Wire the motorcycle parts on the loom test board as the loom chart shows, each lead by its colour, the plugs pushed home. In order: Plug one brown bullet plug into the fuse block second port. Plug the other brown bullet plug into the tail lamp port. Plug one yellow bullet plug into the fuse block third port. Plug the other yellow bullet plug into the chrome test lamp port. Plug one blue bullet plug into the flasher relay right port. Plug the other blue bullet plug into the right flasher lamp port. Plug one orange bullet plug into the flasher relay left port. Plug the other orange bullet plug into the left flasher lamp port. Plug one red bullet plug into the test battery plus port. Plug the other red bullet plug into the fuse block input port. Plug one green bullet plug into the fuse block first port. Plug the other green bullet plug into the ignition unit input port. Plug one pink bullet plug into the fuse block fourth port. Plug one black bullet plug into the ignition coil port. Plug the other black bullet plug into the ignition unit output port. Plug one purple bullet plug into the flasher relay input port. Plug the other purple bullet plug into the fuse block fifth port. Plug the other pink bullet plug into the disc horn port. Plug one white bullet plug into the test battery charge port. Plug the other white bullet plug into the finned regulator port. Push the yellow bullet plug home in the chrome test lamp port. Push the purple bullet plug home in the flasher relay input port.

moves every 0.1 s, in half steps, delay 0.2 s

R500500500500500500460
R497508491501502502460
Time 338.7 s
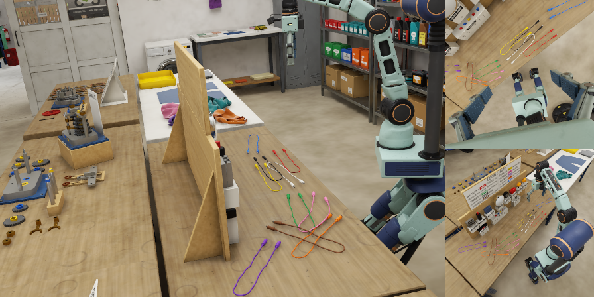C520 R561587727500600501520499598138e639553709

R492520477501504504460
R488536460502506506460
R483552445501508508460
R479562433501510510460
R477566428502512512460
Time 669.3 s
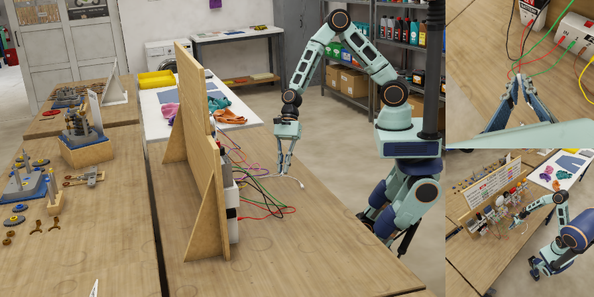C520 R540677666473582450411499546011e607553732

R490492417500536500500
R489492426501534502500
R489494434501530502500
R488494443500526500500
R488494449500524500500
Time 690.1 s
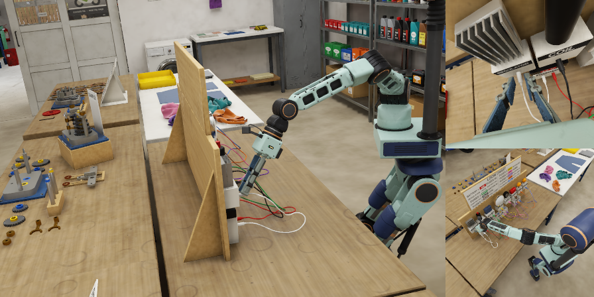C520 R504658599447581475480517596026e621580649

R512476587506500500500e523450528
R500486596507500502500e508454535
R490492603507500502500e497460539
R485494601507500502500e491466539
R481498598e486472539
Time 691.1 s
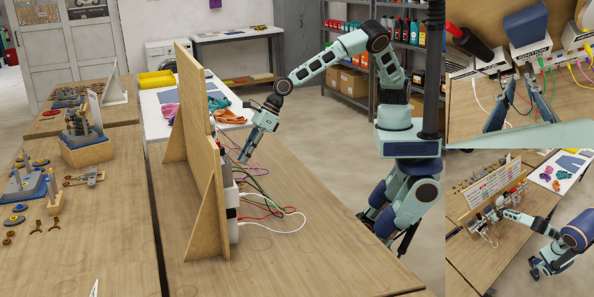C520 R502651647444581483479506598026e621559669

R479502598505500502500
R479502598507502502500
R479502596
R478504588504500501500
R478504576
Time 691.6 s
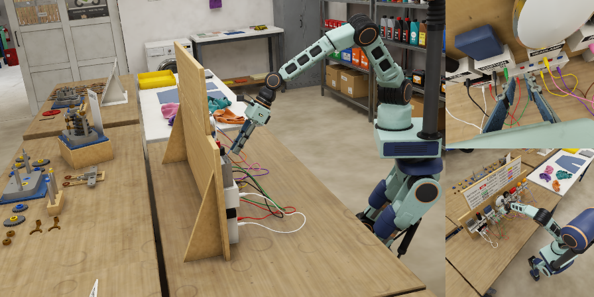C520 R497651674442581487479501598026e615555682

R482508551
R485510529
R489508510
R494504502
hold
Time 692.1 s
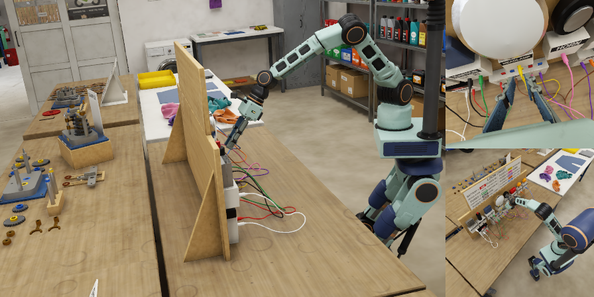C520 R491653689442581488479499598026e609556688

R500500500
hold
R493506498
R482516496
R473526495
R468528492
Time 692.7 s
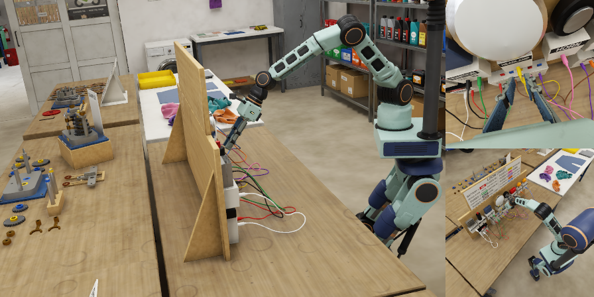C520 R490655689442581488479499598026e607558687

R471526495
R480518497e482520491
R490510497
R497502497
hold
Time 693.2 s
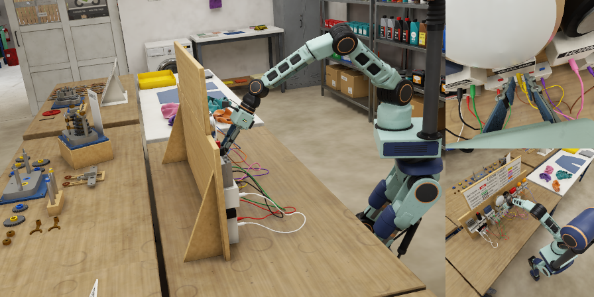C520 R483661688442581488479499598026e601564686

hold
hold
R500500500500500500474
hold
hold
hold
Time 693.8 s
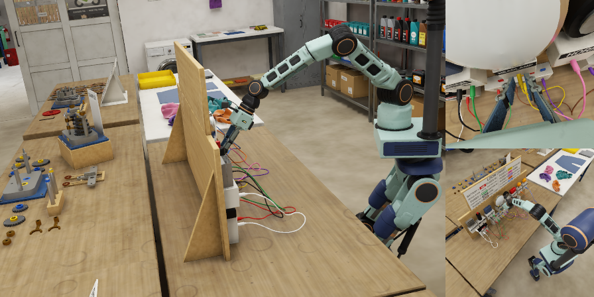C520 R483661688442581488479499598020e601564686

hold
hold
hold
hold
R498500501501500497500
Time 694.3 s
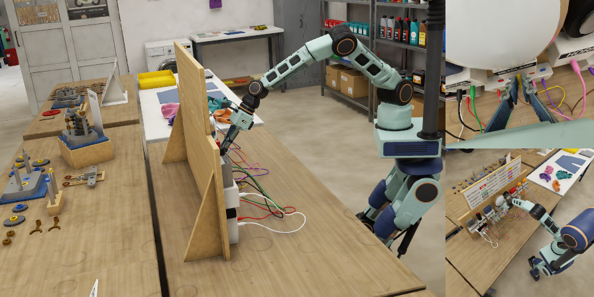C520 R483661688442581488479499598011e601564686

R497498499502498493500
R496498499
R493500498
R493500498
R490498497
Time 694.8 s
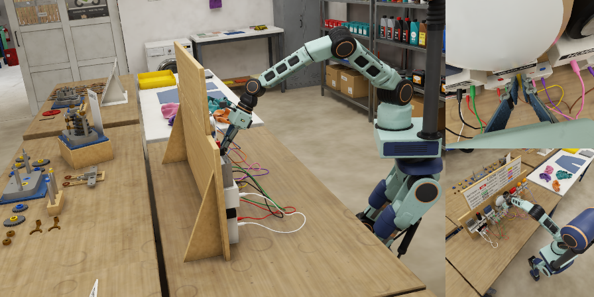C520 R482661688445583489478499598011e600566685

R486498496
R482498496
hold
hold
R493500498
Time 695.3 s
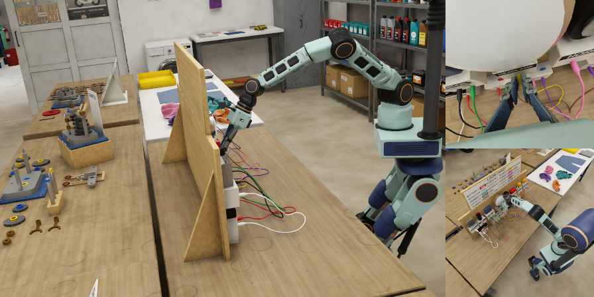C520 R482661688447584489478499598011e599567684

R502502499499500504500
R504502501
hold
hold
R502500499499500498515
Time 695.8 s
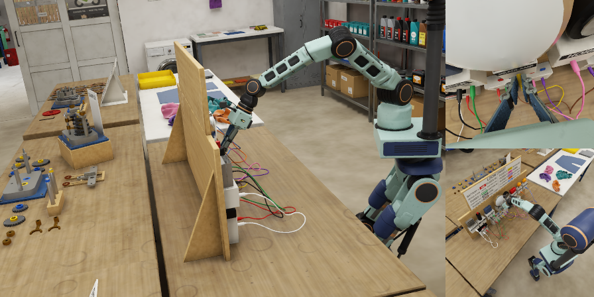C520 R482661688445582489479499598011e600566685

hold
hold
hold
R503498501
R514488504
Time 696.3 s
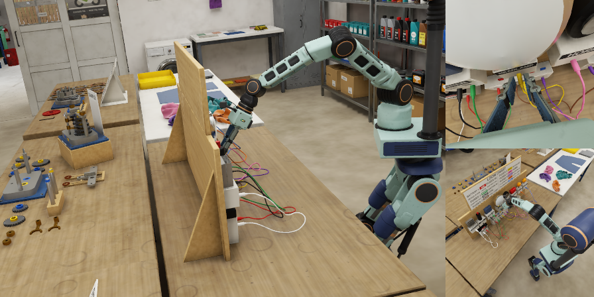C520 R483661688445583488479499598026e600566685

R527476510
R540472530
R544476552501500502500
R540488577e523464543
R531502589498500501500e509476550
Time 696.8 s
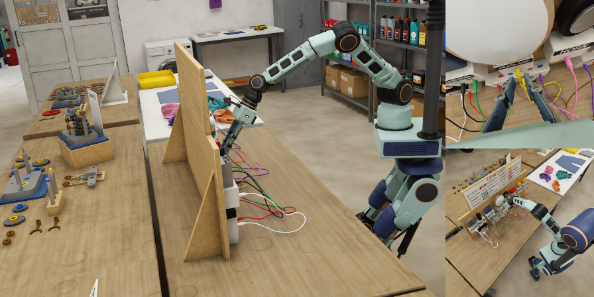C520 R490656692445583489478499598026e607557690

R523514596
R518520600501502502500
R516522598
R513524597500500500500
R509524599
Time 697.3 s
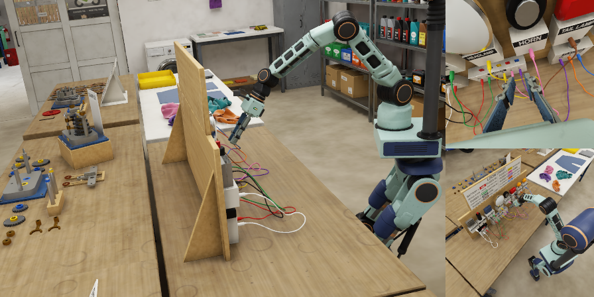C520 R497658718443581489479499598026e607553705

R507526599499500503500e479514550
R500528596
R491534594
R476546583501500502500
R462558566
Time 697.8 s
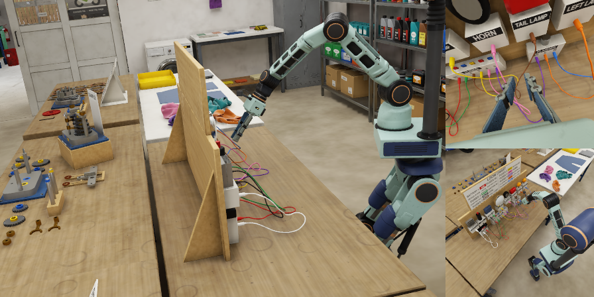C520 R498665745442580488479500598026e599558719

R449566541
R440570517
R442562497
R449550493
R463532492501502502500
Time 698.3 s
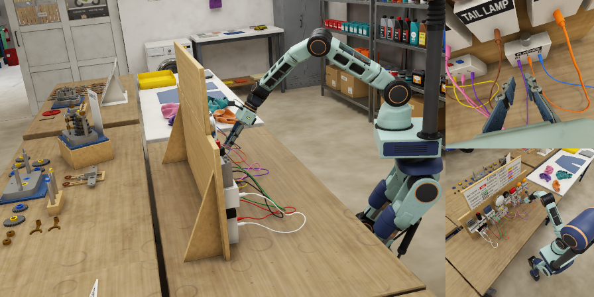C520 R485683757442580488478500598026e585576728

R476520493
R488508496
hold
R499498498
hold
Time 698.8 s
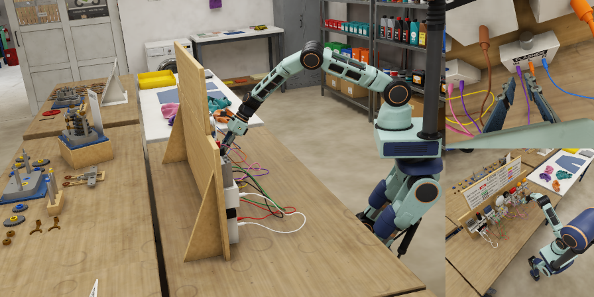C520 R478689756441580488479499598026e581583728

hold
hold
R489510498
R475520496
R468528492
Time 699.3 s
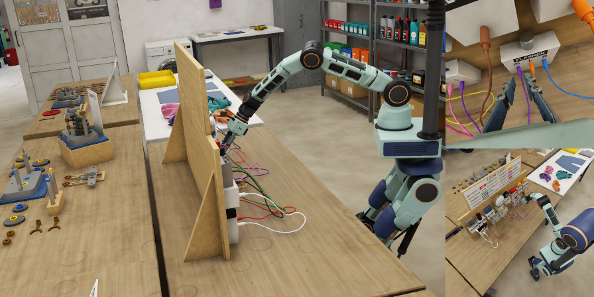C520 R477690755441580488479499598026e581584728

R468528492e480544492
R473522495
R482514498
hold
hold
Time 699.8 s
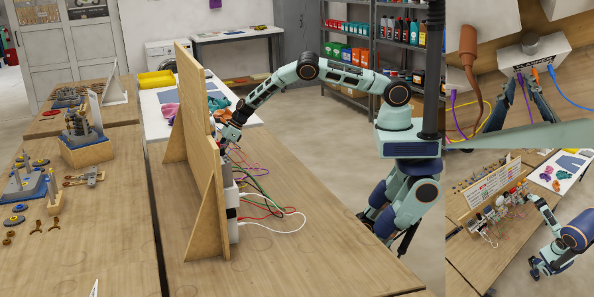C520 R470696754442580488479499598026e577594726

hold
R500500500500500500474
hold
hold
hold
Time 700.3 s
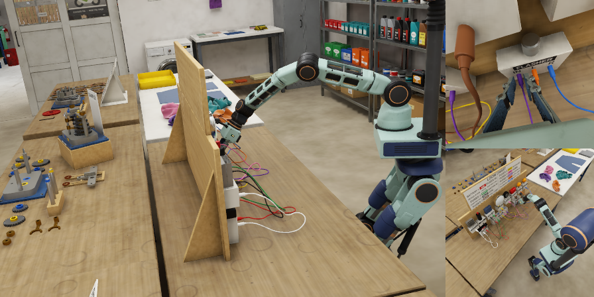C520 R470696754441580488479499598013e576594727

hold
hold
hold
hold
R500500500500502500500
hold
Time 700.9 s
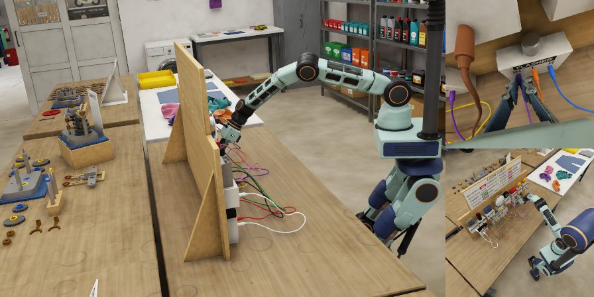C520 R470696754441580488479499598011e576594727

R496500499500502500500
R494500500
R493498498
R491498499
R487498498
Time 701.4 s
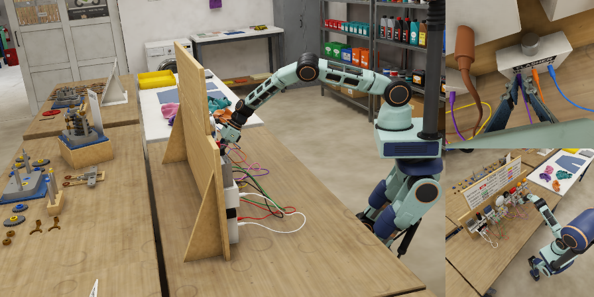C520 R470696754442580489481499598011e576594726

R482498498
hold
hold
R494498500
R503500501
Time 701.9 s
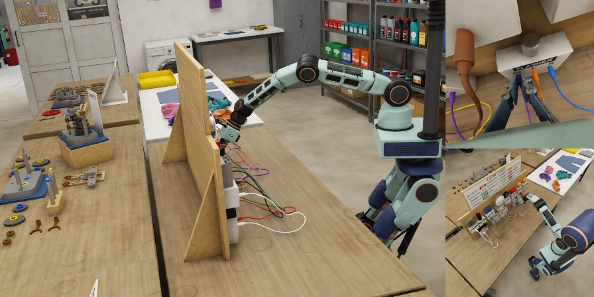C520 R469696754442581489480499598011e576595726

hold
hold
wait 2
R503498501
R504498501
hold
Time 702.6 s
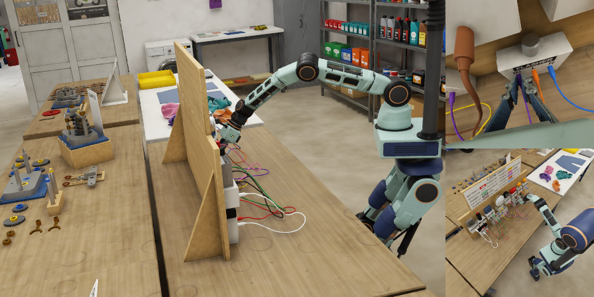C520 R469696754441580489481499598011e576594726

hold
R504498501499500498517
hold
hold
hold
hold
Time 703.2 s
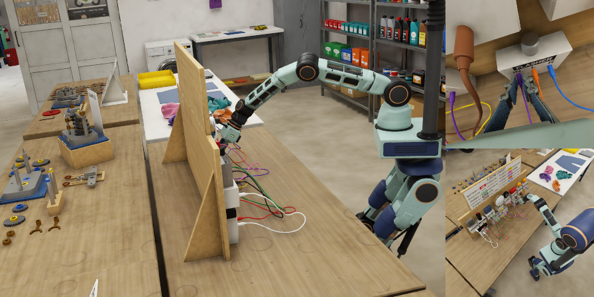C520 R470696754441580489481499598026e577593726

hold
R507494502
R523480505
R541460509
R557444512
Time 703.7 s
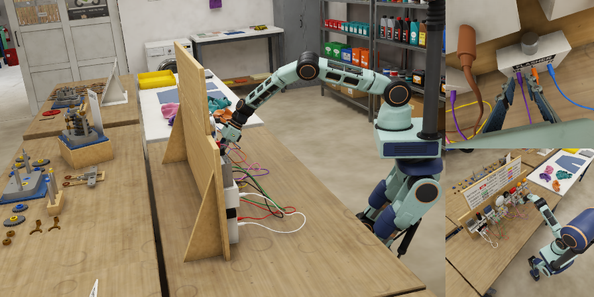C520 R472694754441580489481499598028e578590726

R567432510500500500540
R573426508499500498540e551416488
R578426504499500498540e555418483
R580430497499498498531
R584434492
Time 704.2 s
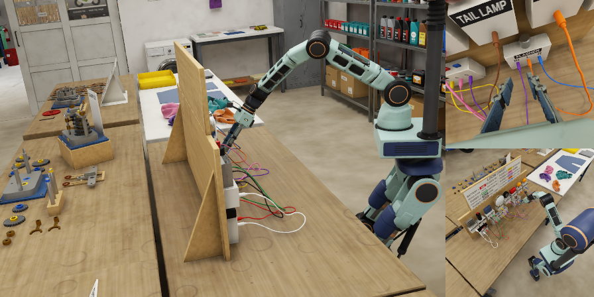C520 R490676757441580490481499598052e591568725

R588438486
R588442478
R587442471
R584440468
R581440465
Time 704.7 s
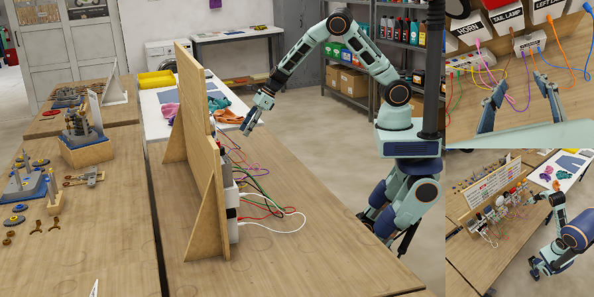C520 R514659752441580489481499598070e613548722

R579440459
R578440456
R571444460
R562452465
R548462473
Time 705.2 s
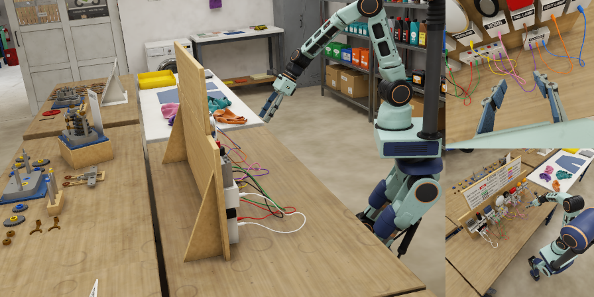C520 R535642742441580489481499598070e642536719

R531474481
R518486490
hold
hold
hold
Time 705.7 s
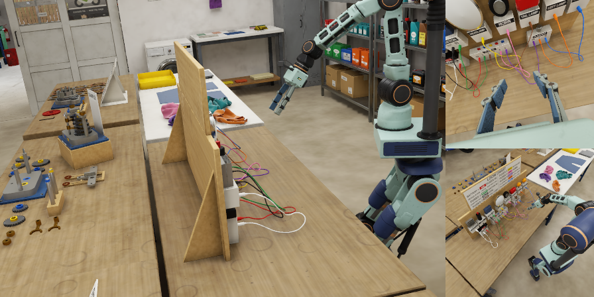C520 R543636738441580489481499598070e656534720

R500498500
hold
hold
hold
hold
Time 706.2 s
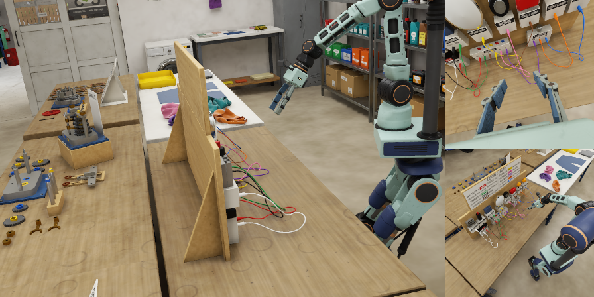C520 R543636738441580489481499598070e655534720

hold
hold
hold
hold
hold
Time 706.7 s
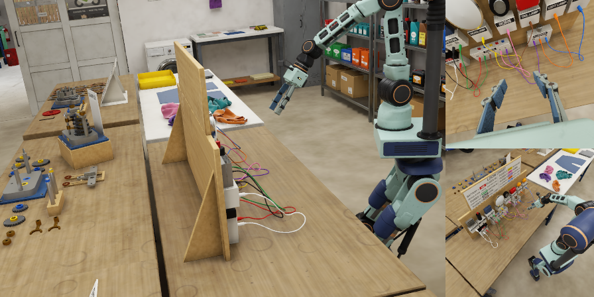C520 R543636737441580489481499598070e655534720

hold
hold
hold
hold
hold
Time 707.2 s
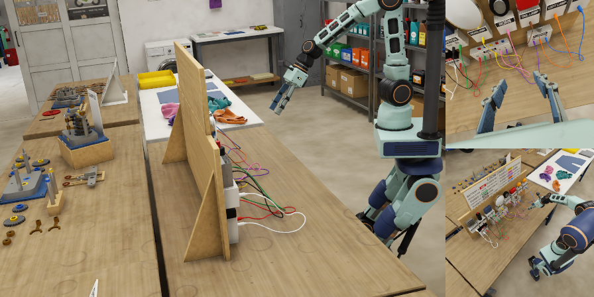C520 R543636737441580489480499598070e655534720

done
